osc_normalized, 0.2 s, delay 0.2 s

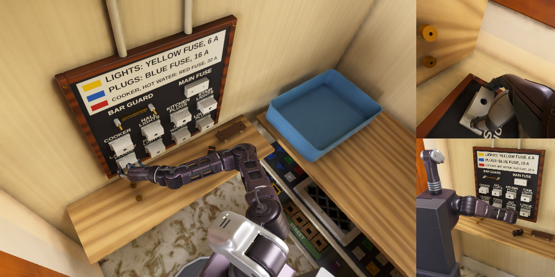R 581 -92 957, 92 -24 -32, 25 97 0, 57, tips 13 6 105, 20 75 105, 5 75 105, -8 35 47, -18 35 43. Base. Camera 95 136 1906, 31 -46 -83, -76 -65 8

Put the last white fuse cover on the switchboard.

[0.033, -0.010, 0.006, 0.002, 0.001, 0.004, -0.05, 0.000, 0.000, 0.000, 0.000, 0.000, 0.000, 0.000, 0.000, 0.000, 0.000, 0.000, 0.000, 0.000, 0.000, 0.000, 0.000, 0.000, 0.000]
